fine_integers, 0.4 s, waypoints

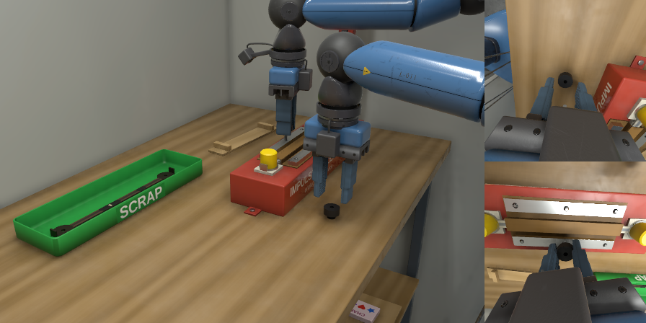R 558 51 101, 0 1 -100, -26 97 1, 25. L 401 174 51, 0 0 -100, 100 2 0, 37. Camera 122 881 428, 50 -77 -40, -84 -54 -1
55816,5100,10088,-4074,31138,85,2485,40130,17426,5119,21999,22425,-22,3721

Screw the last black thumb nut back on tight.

55808,4986,9276,-4081,31174,-44,0,40168,17322,2602,22005,22422,-24,3721
